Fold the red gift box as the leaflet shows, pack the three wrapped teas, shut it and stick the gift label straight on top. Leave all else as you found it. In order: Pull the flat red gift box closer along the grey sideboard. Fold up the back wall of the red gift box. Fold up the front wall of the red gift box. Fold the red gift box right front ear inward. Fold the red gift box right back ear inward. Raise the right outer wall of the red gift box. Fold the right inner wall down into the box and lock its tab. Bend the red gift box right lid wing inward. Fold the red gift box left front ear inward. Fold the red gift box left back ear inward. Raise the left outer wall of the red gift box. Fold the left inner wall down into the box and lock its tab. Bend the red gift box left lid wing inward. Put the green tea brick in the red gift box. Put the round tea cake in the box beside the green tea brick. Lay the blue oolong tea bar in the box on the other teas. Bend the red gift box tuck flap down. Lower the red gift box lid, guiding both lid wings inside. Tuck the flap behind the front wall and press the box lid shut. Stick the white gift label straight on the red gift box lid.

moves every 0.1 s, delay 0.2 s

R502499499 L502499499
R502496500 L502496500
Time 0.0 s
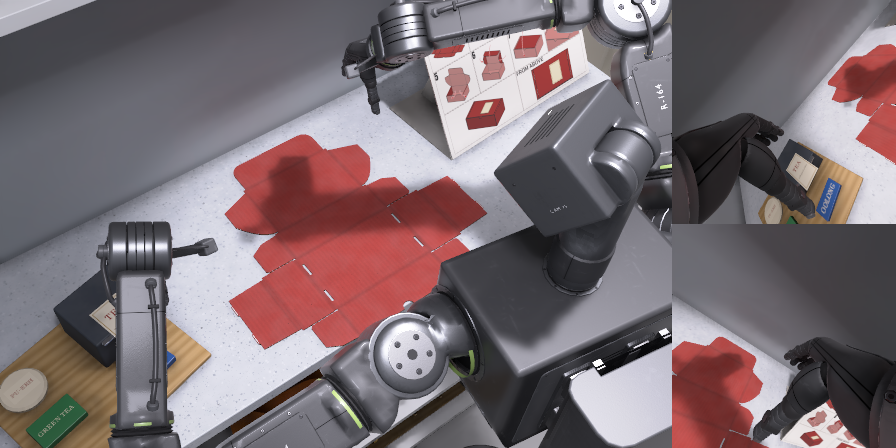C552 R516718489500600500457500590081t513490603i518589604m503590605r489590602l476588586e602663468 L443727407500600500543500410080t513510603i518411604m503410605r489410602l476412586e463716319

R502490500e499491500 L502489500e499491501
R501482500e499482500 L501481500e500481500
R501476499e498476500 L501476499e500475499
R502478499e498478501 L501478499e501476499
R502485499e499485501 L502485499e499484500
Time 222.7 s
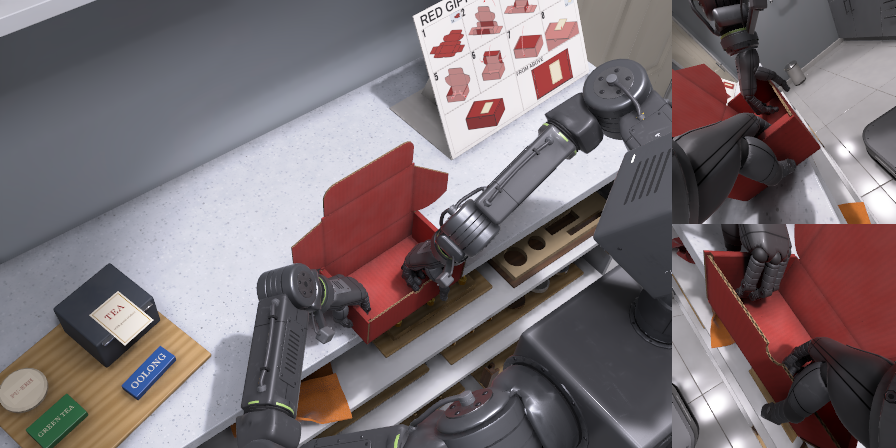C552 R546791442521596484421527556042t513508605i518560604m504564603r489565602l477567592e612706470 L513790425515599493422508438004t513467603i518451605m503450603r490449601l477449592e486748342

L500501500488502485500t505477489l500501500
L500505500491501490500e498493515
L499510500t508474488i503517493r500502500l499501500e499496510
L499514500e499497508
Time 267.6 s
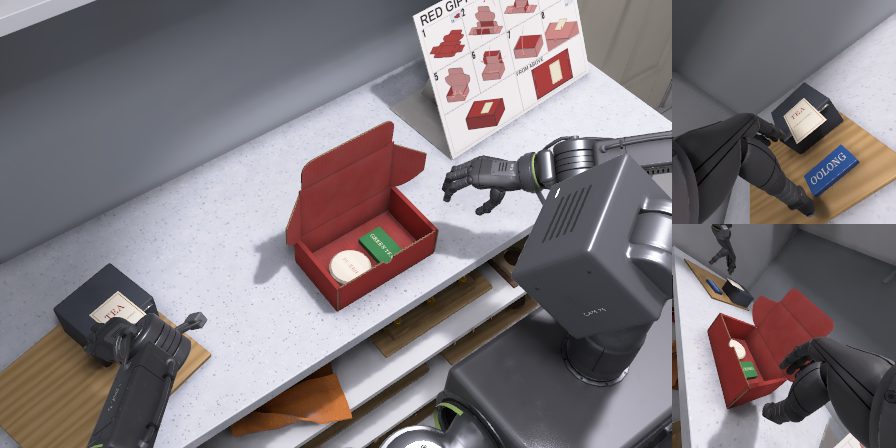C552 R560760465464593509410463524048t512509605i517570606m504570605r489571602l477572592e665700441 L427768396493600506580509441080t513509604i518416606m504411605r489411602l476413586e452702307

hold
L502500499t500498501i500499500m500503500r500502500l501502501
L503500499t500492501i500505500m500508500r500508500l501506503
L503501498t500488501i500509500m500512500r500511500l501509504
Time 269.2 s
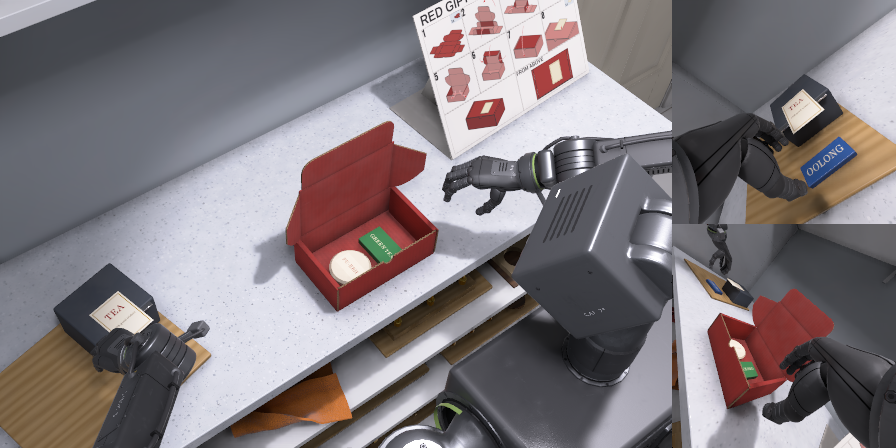C552 R560760465464593509410463524048t512509605i517570606m504570605r489571602l477572592e665700441 L428775394493600505581509442049t513493605i517431605m504431605r489431602l477431593e451703308

L498531501i500501500m500501500l500498498
L497527502t500499500i500498500m500499500
L497523502l500501500
L498515501
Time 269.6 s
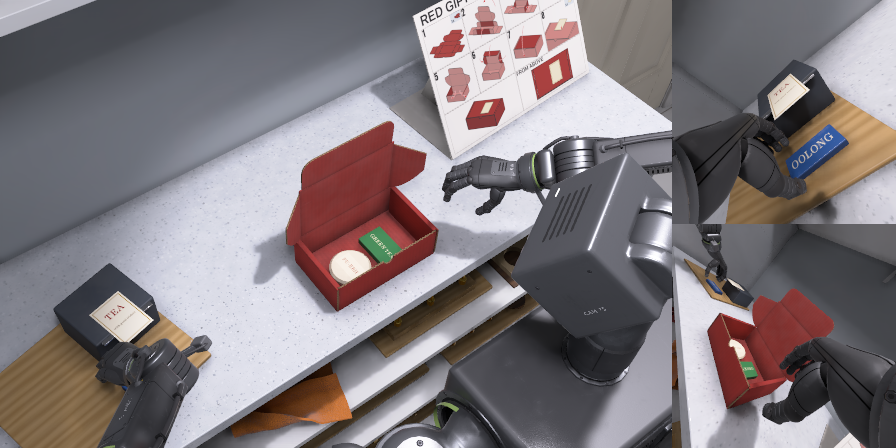C552 R560760465464593509410463524048t512509605i517570606m504570605r489571602l477572592e665700441 L428785395493600505581509442047t513491605i518432605m503431605r489431602l477428591e451707312

L499508500
L500502500
hold
hold
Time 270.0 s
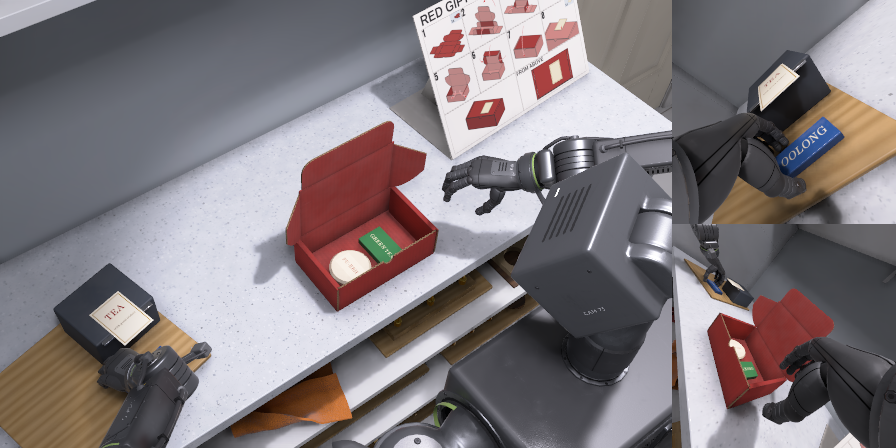C552 R560760465464593509410463524048t512509605i517570606m504570605r489571602l477572592e665700441 L427789395493600505581509441047t513491605i518431605m503431605r489431602l477429592e451709314

Lt499500499
hold
L500500499
L500500499
hold
L500500499
Lt500500501
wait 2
Lt500495500i500505500m500505500r500505500l500505500
Lt500496500
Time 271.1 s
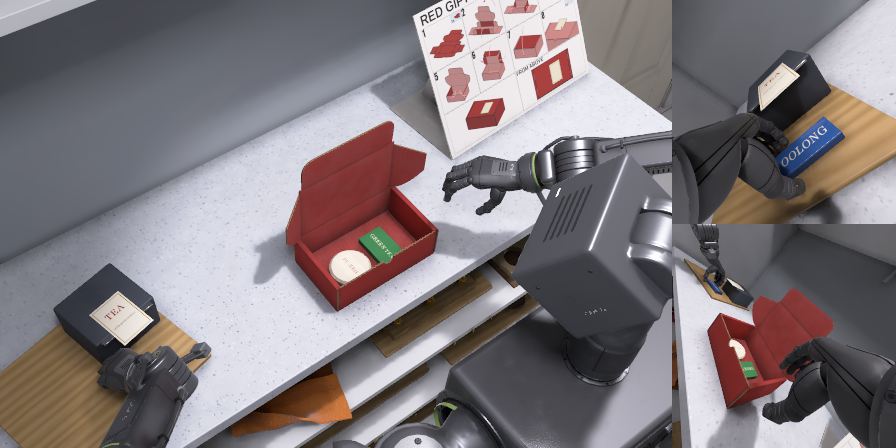C552 R561760465464593509410463524048t512509605i517570606m504570605r489571602l477572592e665700441 L427789395493600505581509442047t512490605i518431605m503431605r489431602l477429592e451709314

Lt500496500i500505500m500505500r500505500l500505500
Lt500496500i500505500m500505500r500506500l500505500
Lt500496500i500505500m500505500r500506500l500505500
Lt500495500i500506500m500505500r500506500l500505500
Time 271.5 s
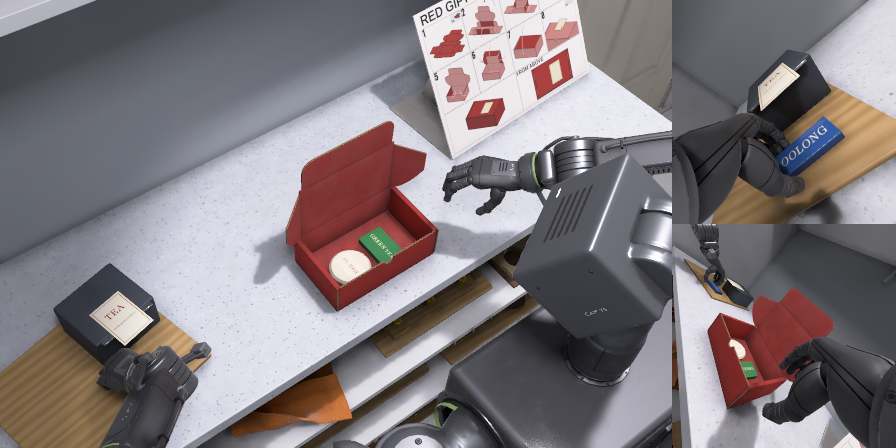C552 R561760465464593509410463524048t512509605i517570606m504570605r489571602l477572592e665700441 L427789395493600505581509442039t512488605i518437605m503436605r489437603l477435592e451709314

Lt500495500i500506500m500505500r500506500l500505500
Lt500494500i500506500m500505500r500506500l500505500
Lt500499500i500500499m500503500r500506500l500505500
Lt501493499i500503499m500501499r500503500l500505500
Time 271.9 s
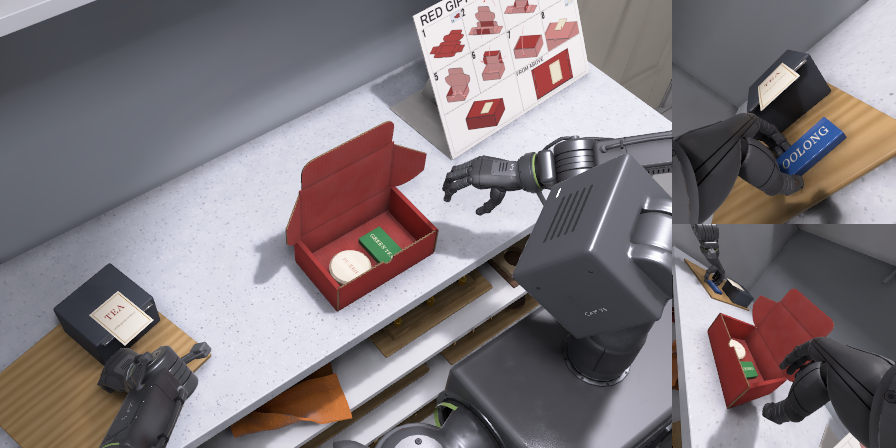C552 R561760465464593509410463524048t512509605i517570606m504570605r489571602l477572592e665700441 L427789395493600505581509442032t512487605i518442606m503442606r489444603l477441592e451709314

Lt501488498i500505499m500501499l500503500
Lt501484497i500508499m500503499r500499500
hold
Li499509498m500505499r500502499l500501500
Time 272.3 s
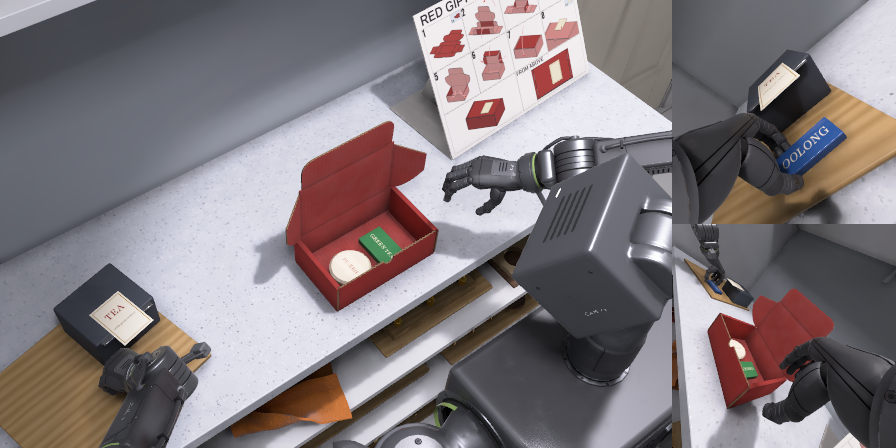C552 R561760465464593509410463524048t512509605i517570606m504570605r489571602l477572592e665700441 L427789395493600505581509442031t513485605i518442606m503441605r489447603l477446592e451709314

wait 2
L501494498
L501487496
L502479494
L504474492
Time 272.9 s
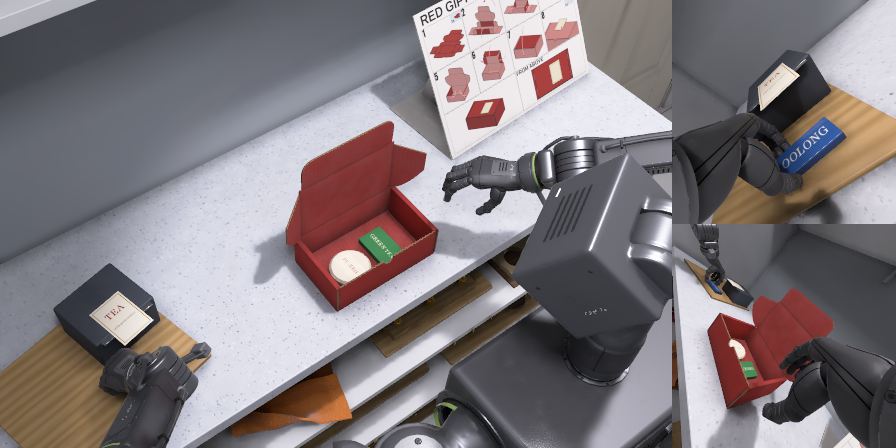C552 R560760465464593509410463524048t512509605i517570606m504570605r489571602l477572592e665700441 L427789395493600505581509442030t512485605i517442606m503442606r489448602l477447592e451708313

L505471490
L505472489
L504479492
hold
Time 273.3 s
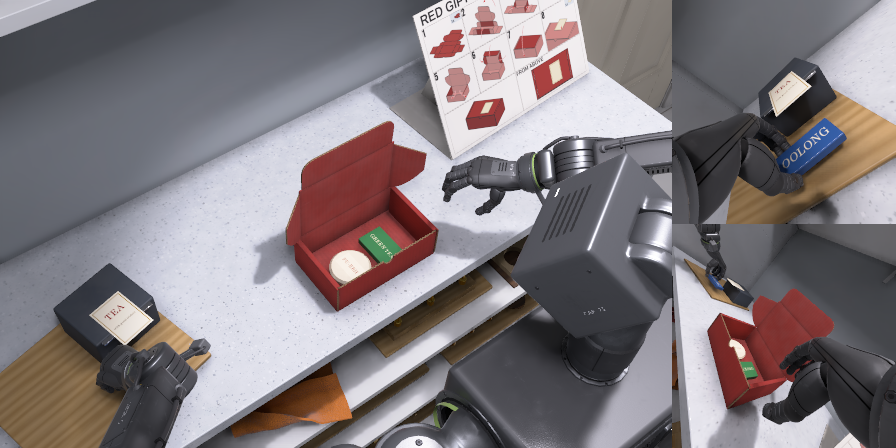C552 R560760465464593509410463524048t512509605i517570606m504570605r489571602l477572592e665700441 L428781393493600506581509442030t512485605i517442606m503442606r489449602l477447592e452705307

hold
hold
hold
hold
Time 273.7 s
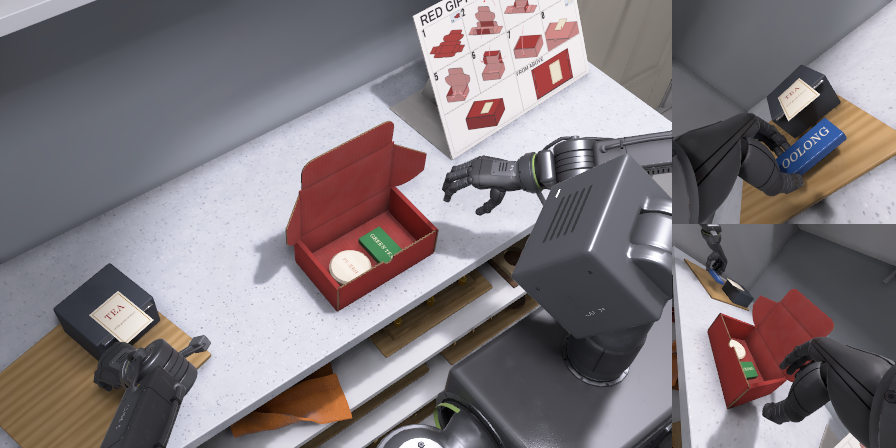C552 R560760465464593509410463524048t512509605i517570606m504570605r489571602l477572592e665700441 L428777391493600505581509442030t512485605i517442606m503442606r489449602l477447592e452705305

L518489505e498494506
L535479513
L552472521500502500500
L559473526500504500500
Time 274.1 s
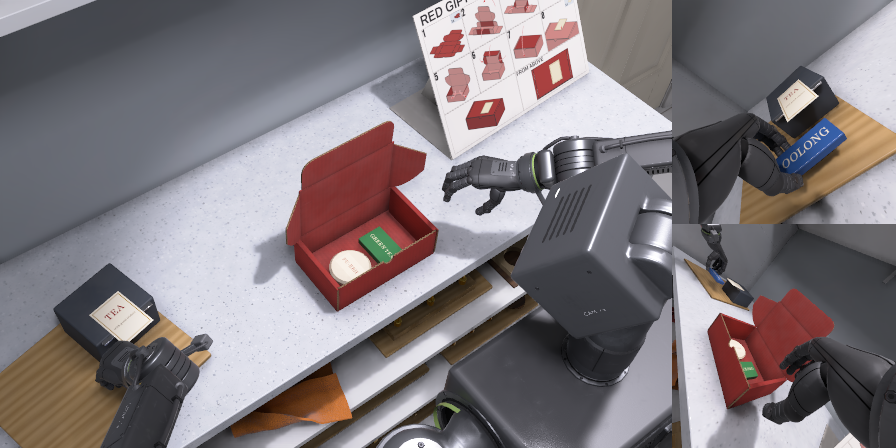C552 R560760465464593509410463524048t512509605i517570606m504570605r489571602l477572592e665700441 L432775393493600505581509442030t512485605i517442606m503442606r489449602l477447592e452703306

L563481530500508500500
L565489534500511500500e495496544
L567496537500513500500e497497552
L567498538500514500500e500498557
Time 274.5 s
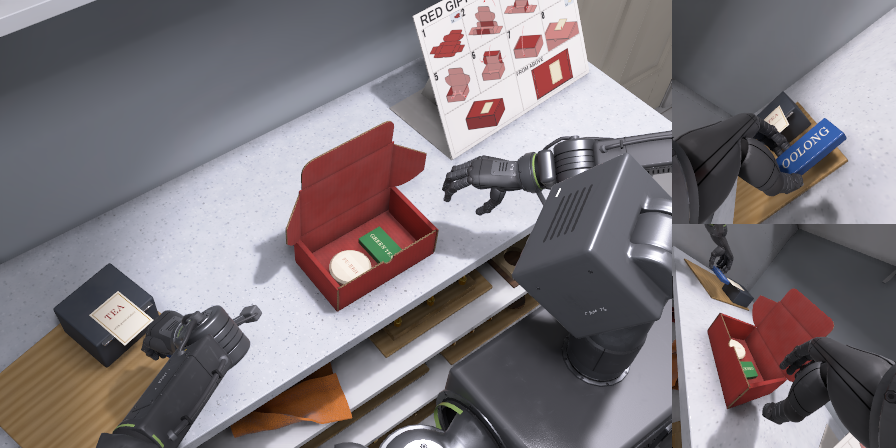C552 R561760465464593509410463524048t512509605i517570606m504570605r489571602l477572592e665700441 L452768403493600506576509436030t512485605i517442606m503442606r489449602l477447592e450702316

L568499538500515499500e504501559
L567499538500515499500e508502561
L566500539500513499500e512503563
L564500541500510499500e519498568
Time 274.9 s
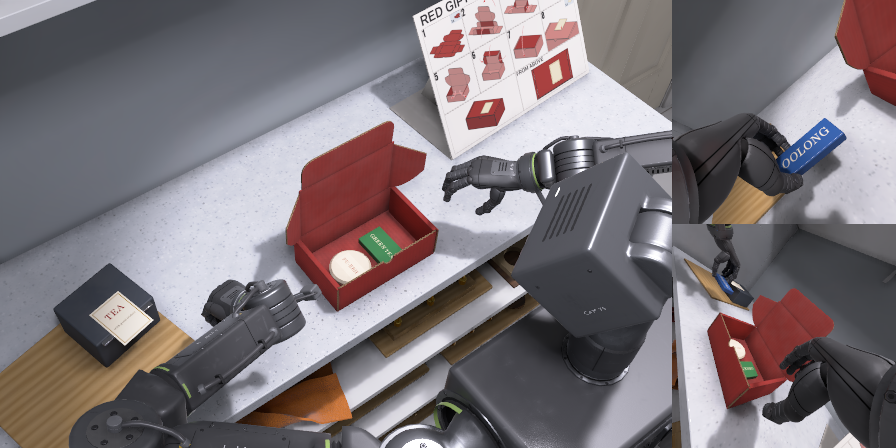C552 R560760465464593509410463524048t512509605i517570606m504570605r489571602l477572592e665700441 L473767415494600506565509425030t512485605i517442606m503442606r489449602l477447592e451702335

L562500543e527488574
L559501545e537476578
L554501548501500500500t500486498m500505498r500499501e546475576
L549502551501498500500e550477569
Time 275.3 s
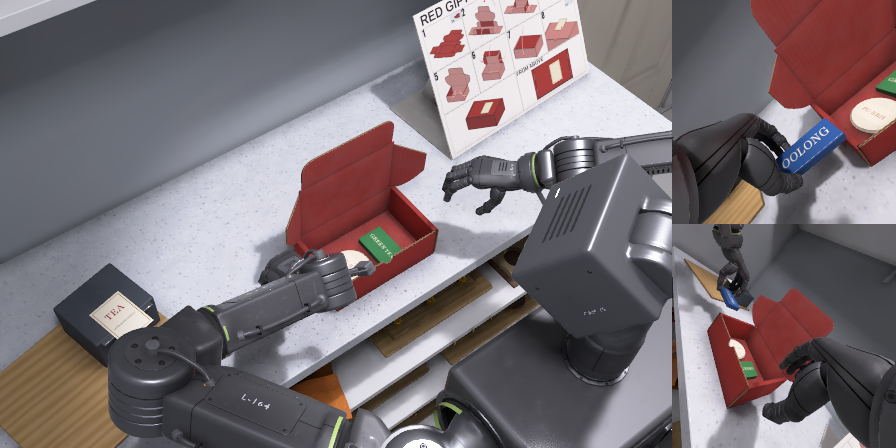C552 R560760465464593509410463524048t512509605i517570606m504570605r489571602l477572592e665700441 L493768430495600506559508419030t512485605i517442606m503442606r489449602l477447592e458699358

L544503553501496500500e554490562
L540506553500494500500e552503553
L535516549501492500500e550518545
L529526542501491500500
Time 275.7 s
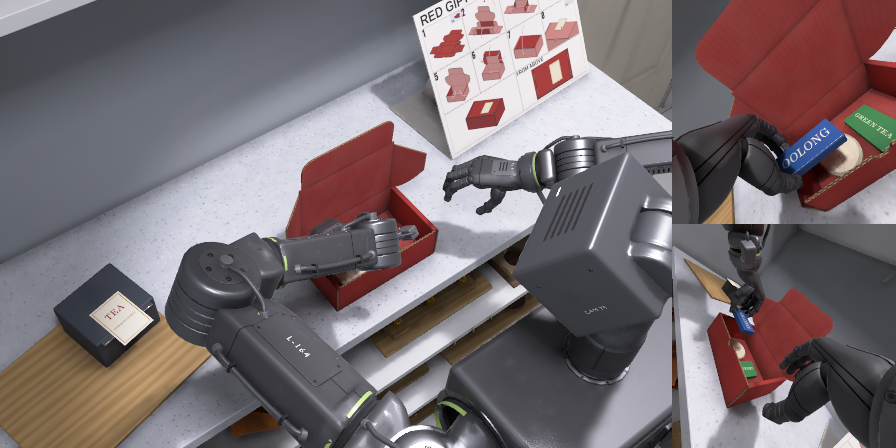C552 R561760465464593509410463524048t512509605i517570606m504570605r489571602l477572592e665701441 L508769447494600506562508422030t512485605i517442606m503442605r489448603l477447592e474694380

L520537529501493500500
L511542517501495500500
L504538506
L500530501
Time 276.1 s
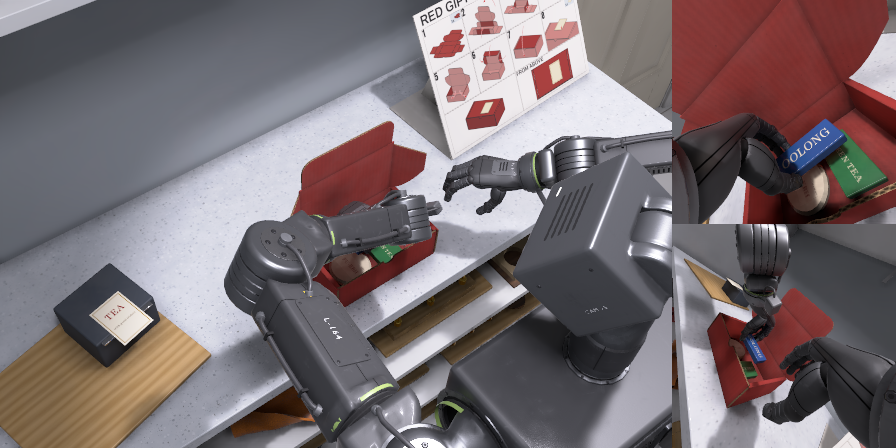C552 R561760465464593509410463524048t512509605i517570606m504570605r489571602l477572592e665701441 L516779459494600506568508427030t512485605i517442606m503442605r489448603l477447592e487704390

L499518498
L499509498
hold
Lt501486497r500501499
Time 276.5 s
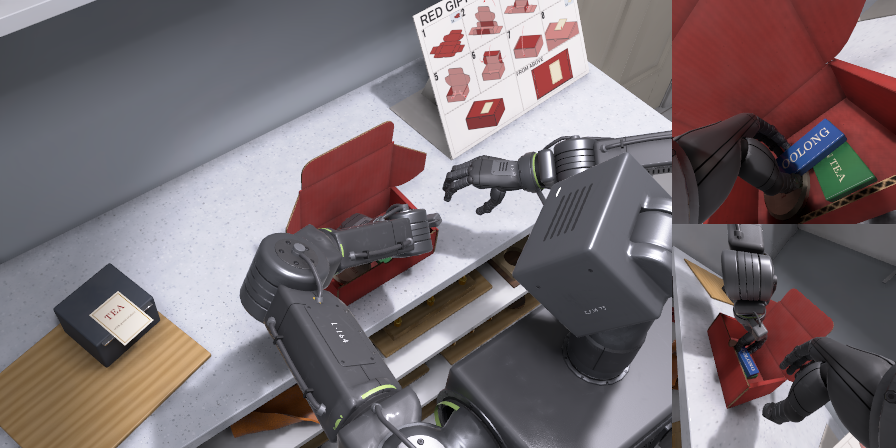C552 R561760465464593509410463524048t512509605i517570606m504570605r489571602l477572592e665701441 L517787460494600506569509428030t512485605i517442606m503442605r489448603l477447592e489710391

hold
hold
hold
hold
L499499498
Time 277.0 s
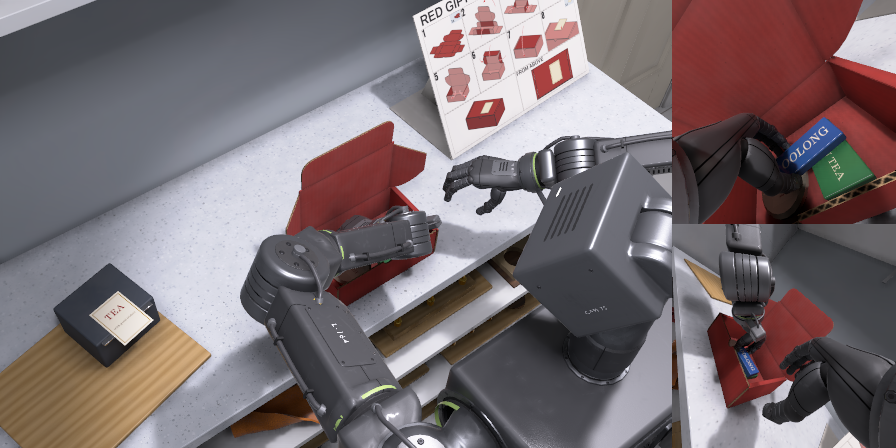C552 R561760465464593509410463524048t512509605i517570606m504570605r489571602l477572592e665701441 L516788460494600506569509428030t512485605i517442606m503442605r489448602l477447592e489710390

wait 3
Lt501489498i500507498m500504499
Lt500496500i500502500m500501500
Lt500501500i500499500m500499500r500499500l500499500
Lt500501500i500498500m500499500r500498500l500498500
Lt500502500i500498500m500498500r500497500l500497500
Lt500502500i500498500m500497500r500497500l500497500
Lt500505500i500493500m500494500r500493500l500493500
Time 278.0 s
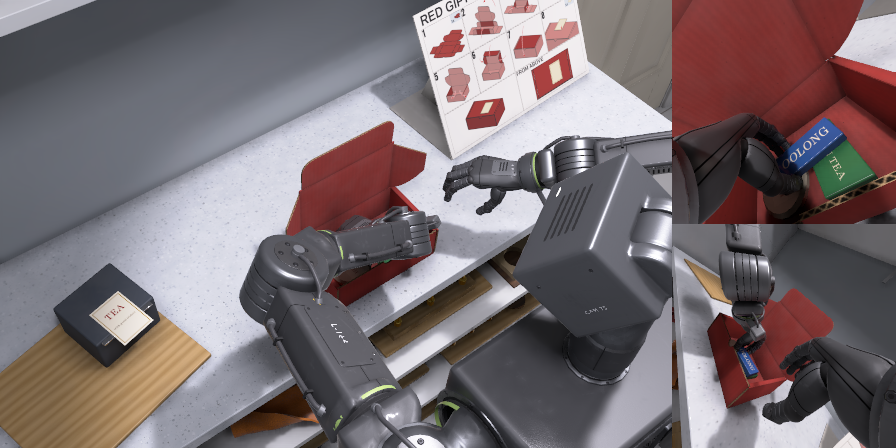C552 R561760465464593509410463524048t512509605i517570606m504570605r489571602l477572592e665701441 L516788460494600506569509428034t512487605i517440606m503440606r489447602l477446592e489710390

Lt501504500i500492500m500493500r500487500l500489500
Lt501502500l501490500
Lt501499500r500491500l501493500
Ll500495500
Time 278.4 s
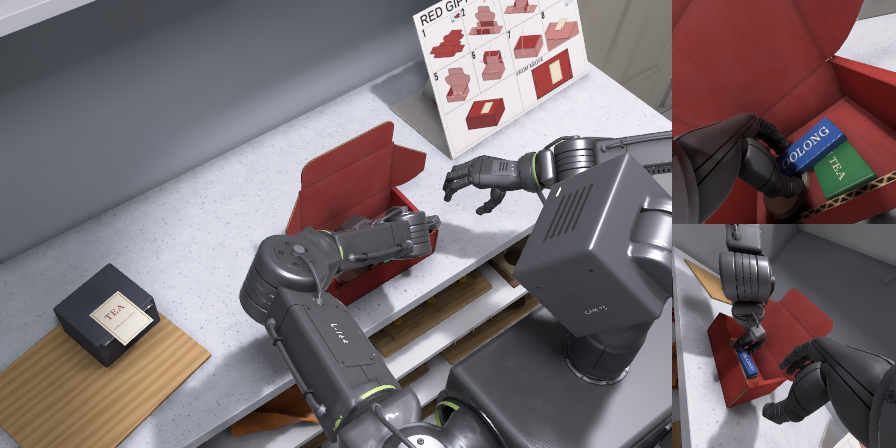C552 R561760465464593509410463524048t512509605i517570606m504570605r489571602l477572592e665701441 L516788460494600506569509428045t512491605i517433606m503434606r489437602l477436592e489710390

hold
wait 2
L500497499
L500487498
L500474497500501500500
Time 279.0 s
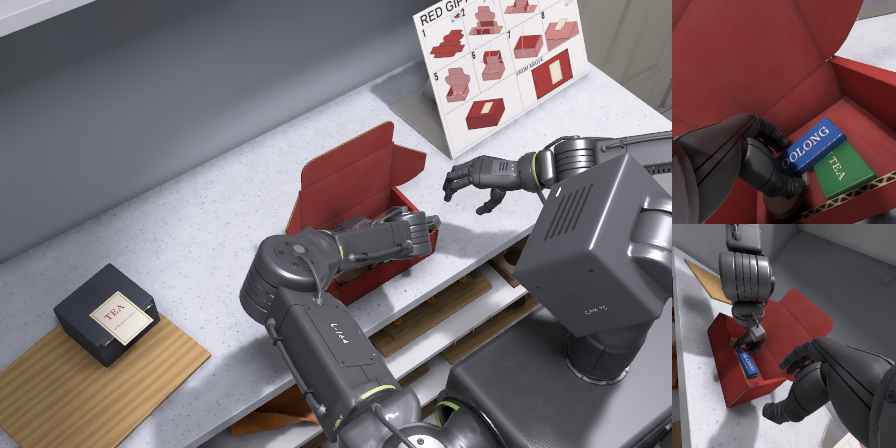C552 R561760465464593509410463524048t512509605i517570606m504570605r489571602l477572592e665701441 L516788460494600506569509428045t513490605i517432606m503432606r489431602l477430592e489710390

L499462489501504500500
L497455479502510501500
L491456464503518502500
L484463452505524504500e451464460
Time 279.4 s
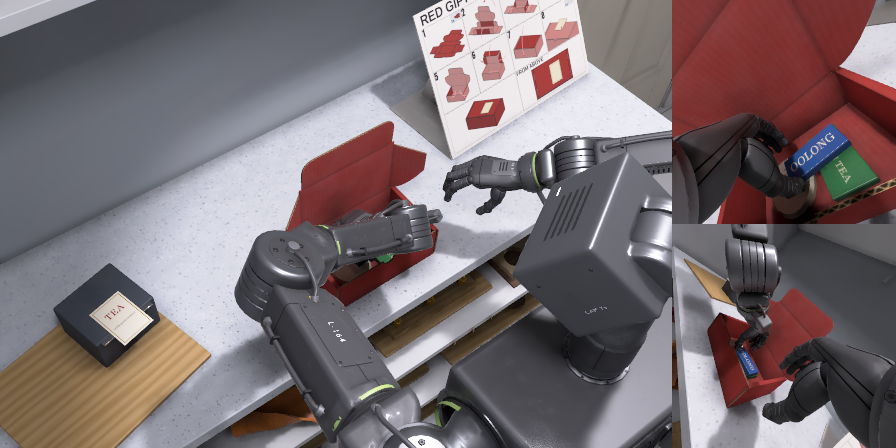C552 R561760465464593509410463524048t512509605i517570606m504570605r489571602l477572592e665701441 L516780458494600507567509426045t513490605i517432606m503432606r489431602l477430592e485703388

L471475445506526504500e446470448
L459486443506525503500e444478436
L449494445505524502500e445487425
L444498447504523501500e447498412
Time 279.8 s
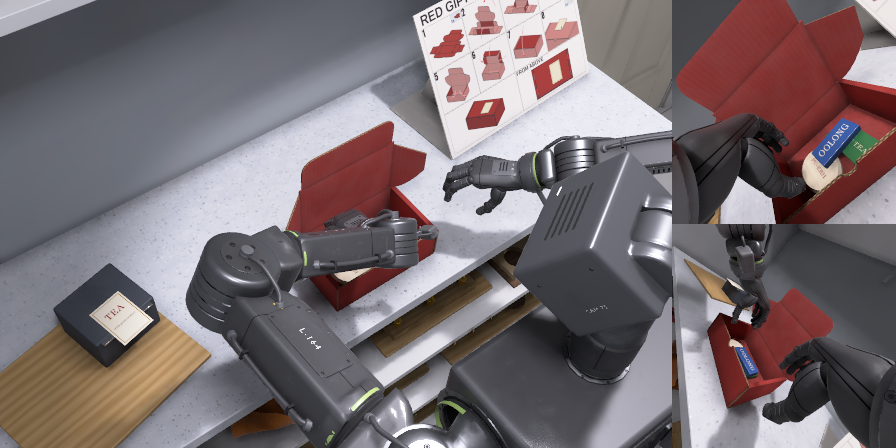C552 R561760465464593509410463524048t512509605i517570606m504570605r489571602l477572592e665700441 L510768444492599515546517413045t513490605i517431606m503432606r489431602l477430592e468693373

L442500449504522501500e453511401
L440502450504521501500e463521394
L439502452504521501500e476521394
L441501455504520501500e489514406
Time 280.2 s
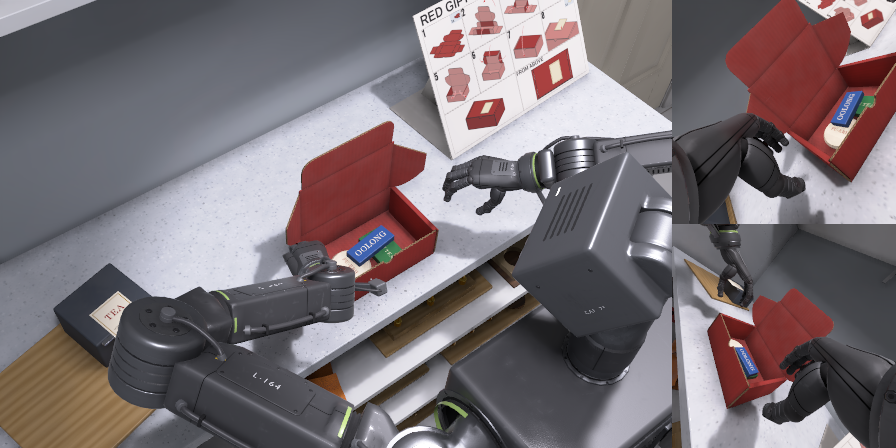C552 R561760465464593509410463524048t512509605i517570606m504570605r489571602l477572592e665700441 L493767428495598521522522405045t513490605i517431606m503432606r489431602l477430592e453695343

L457500468503515501500e497507435
L476499482e500501466
hold
hold
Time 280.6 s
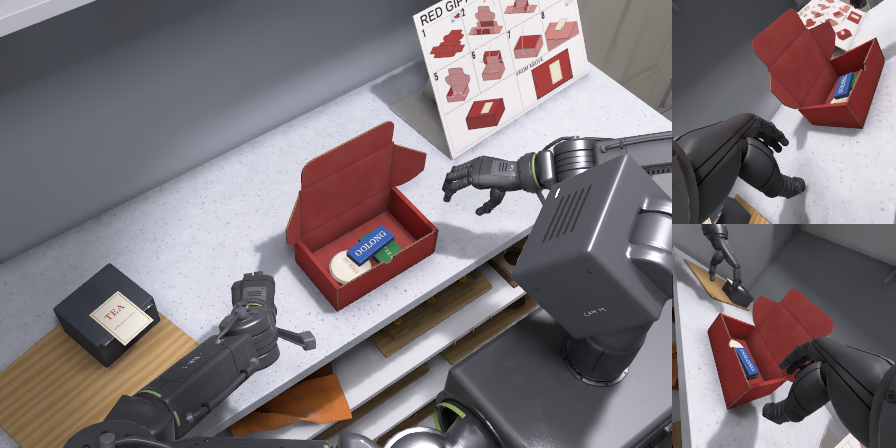C552 R560760465464593509410463524048t512509605i517570606m504570605r489571602l477572592e665700441 L476768415499597526502526403045t513490605i517431606m503432606r489431602l477430592e450699318

hold
hold
hold
L501500499
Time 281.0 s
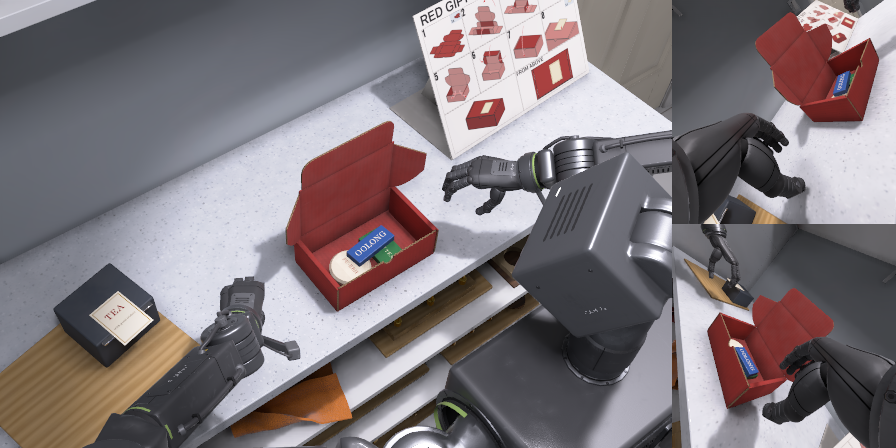C552 R561760465464593509410463524048t512509605i517570606m504570605r489571602l477572592e665700441 L475768414499597526501526403045t513490605i517431606m503432606r489431602l477430592e450698318

hold
hold
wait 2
R501495499e499496501 L501495499e500495501
R501487499e499488501 L501488499e500488501
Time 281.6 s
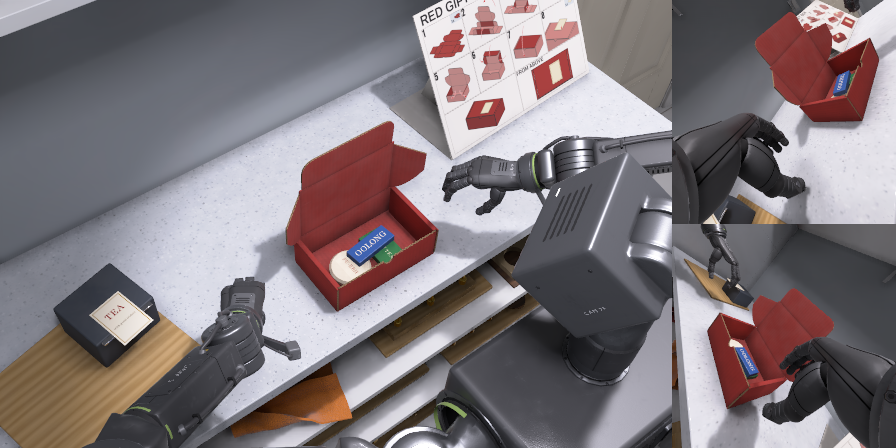C552 R560760465464593509410463524048t512509605i517570606m504570605r489571602l477572592e665700441 L475768414499597526501526403045t513490605i517431606m503432606r489431602l477430592e450699318

R501477499e500479500 L501478499e500478501
R501469499e500473500 L500469499e500471500
R501465499e500470499 L500465499e500467500
R500464499e500469500 L500465499e500467500
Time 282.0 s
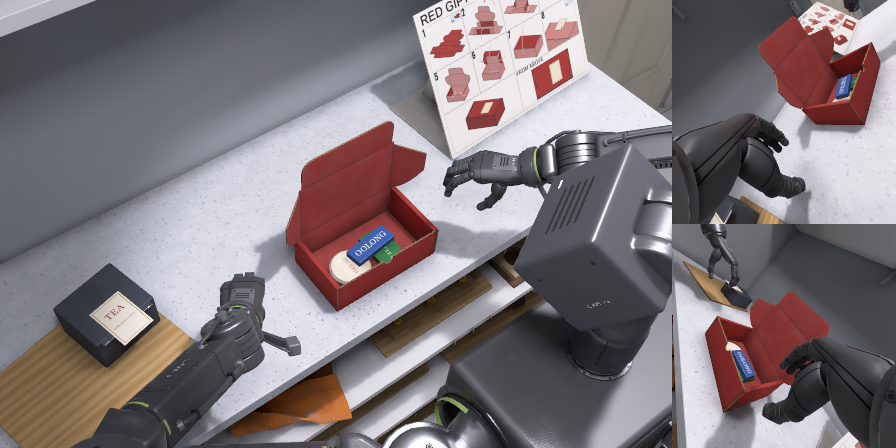C552 R560754465464593509410463524048t512509605i517570606m504570605r489571602l477572592e665695441 L475762415499597526501526403045t513490605i517431606m503432606r489431602l477430592e450693318

R500468499e499469501 L501468499e500469501
R500470499e499470501 L501470499e500471501
R501473499e499471501 L500473499e500473501
R501478499e498473502 L500479499e499477502
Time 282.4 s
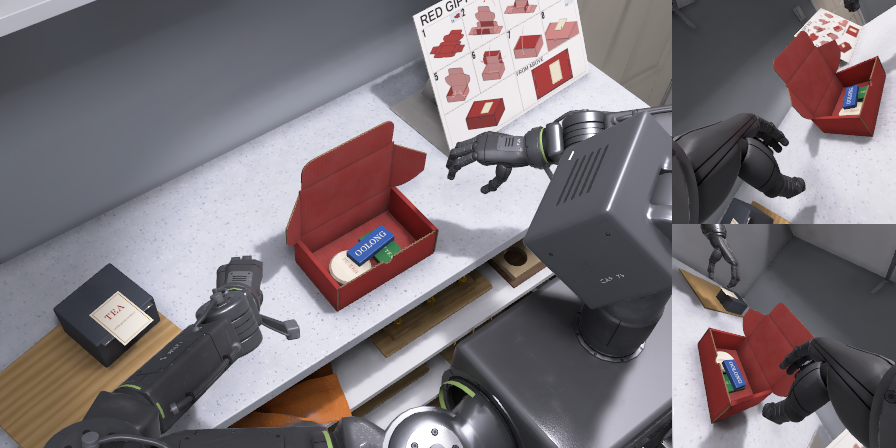C552 R560744465464593509410463524048t512509605i517570606m504570605r489571602l477572592e665685441 L475751415499597526501526403045t513490605i517431606m503432606r489431602l477430592e450683318

R501486499e498481502 L500487499
hold
hold
hold
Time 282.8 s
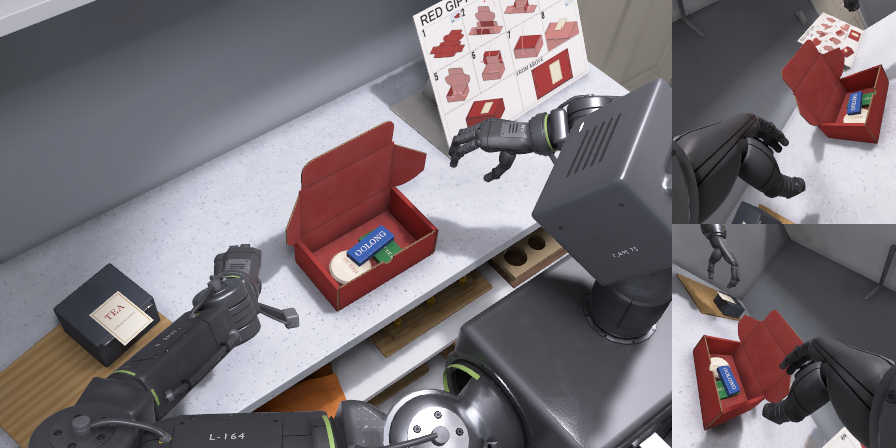C552 R561738465464593509410463524048t512509605i517570606m504570605r489571602l477572592e665678441 L475746414499597526501526403045t513490605i517431606m503432606r489431602l477430592e450677318

hold
hold
B499496500
B497484500
B494470500
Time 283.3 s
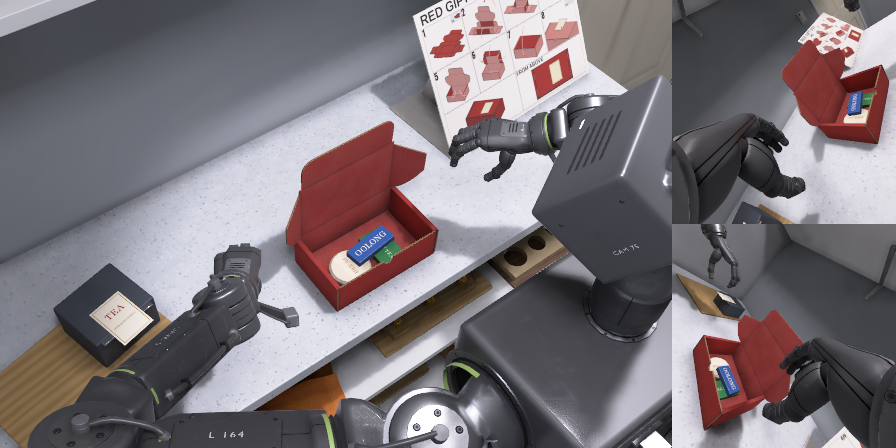C552 R561738465464593509410463524048t512509605i517570606m504570605r489571602l477572592e665678441 L475746415500597526501526403045t513490605i517431606m503432606r489431602l477430592e450677318

B492461501
B492463501
B494474500
hold
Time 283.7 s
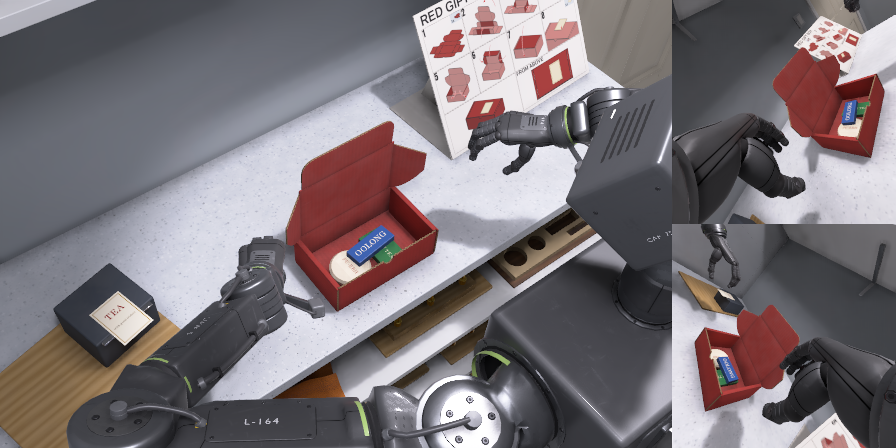C552 R574738471464593509410462524048t512509605i517570606m504570605r489571602l477572592e678679447 L488746420499597526501526403045t513490605i517431606m503432606r489431602l477430592e463677324

hold
hold
hold
hold
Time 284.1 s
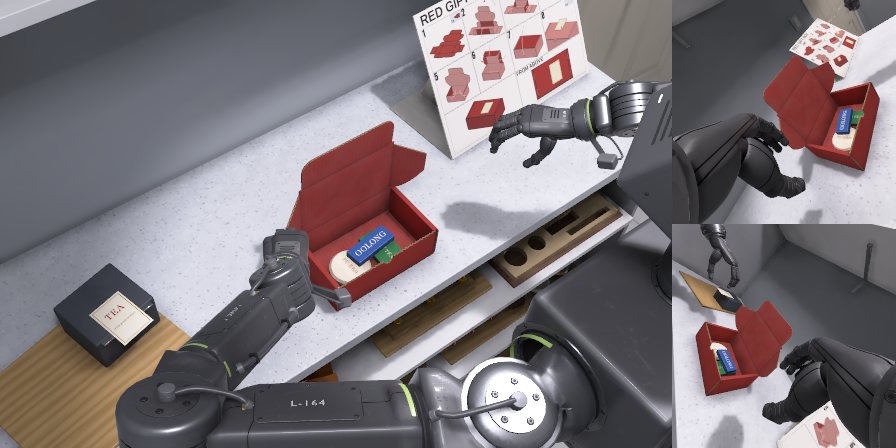C552 R575738471464593509410463523048t512509605i517570606m504570605r489571602l477572592e680678448 L489747421500597526501526404045t513490605i517431606m503432606r489431602l477430592e466677324

hold
hold
hold
hold
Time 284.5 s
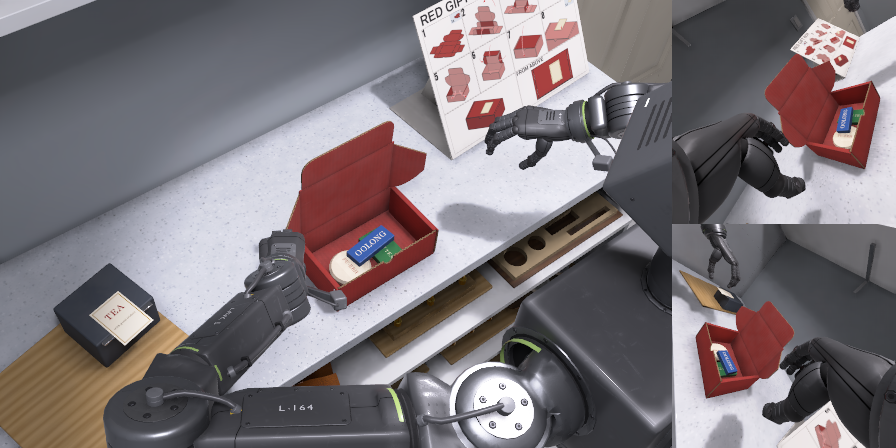C552 R577738472464593509410462524048t512509605i517570606m504570605r489571602l477572592e680679448 L491746421499597526501526403045t513490605i517431606m503432606r489431602l477430592e465677325

hold
Lt511494500i501493499m500497500
Lt534477495i502476495m500486502r500492501l499498499
Lt545458482i503464488m500461496r499477499l496489496
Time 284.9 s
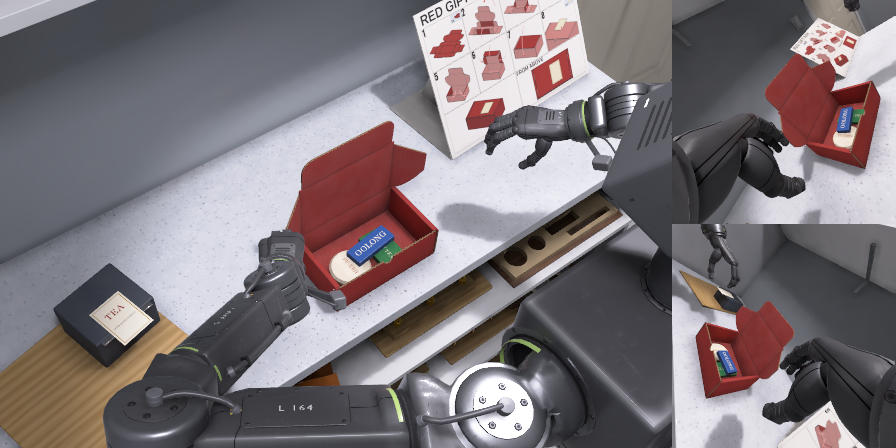C552 R576738472464593509410463523048t512509605i517570606m504570605r489571602l477572592e680678448 L490746421500597526501526403045t515489605i518430606m503432606r489431602l477430592e466677325

Lt534444468i504459479m501447483r497460490l493479491
Lt503442461i503474484m501456479r497458481l492474485
Lt489461473i502487490r497472482l494479485
Lt487481487i501493493m500492492r499487489
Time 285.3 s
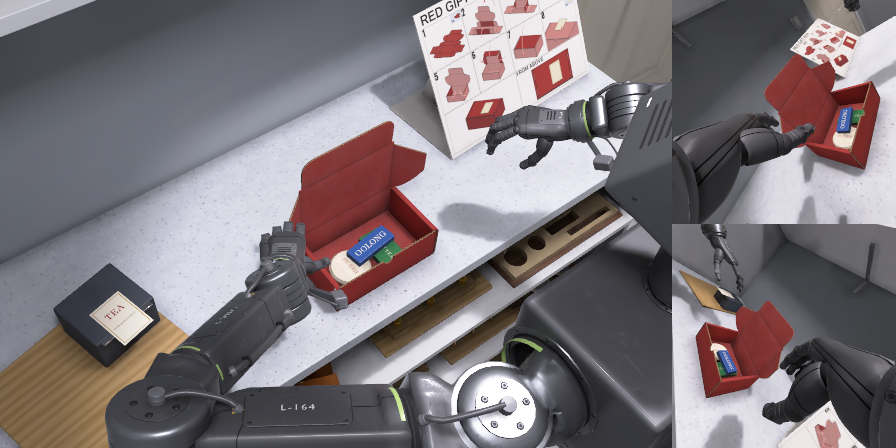C552 R576738472464593509410463523048t512509605i517570606m504570605r489571602l477572592e680678448 L490746421499597526501526403037t562433576i522386588m504380594r487392594l470410584e466677325

Lt492493496r499495494l498494494
Ll499497497
Rt511505501i501507499m500502501 Lt497499500m500499499
Rt535523495i502522496m500514502r500508500l499502499
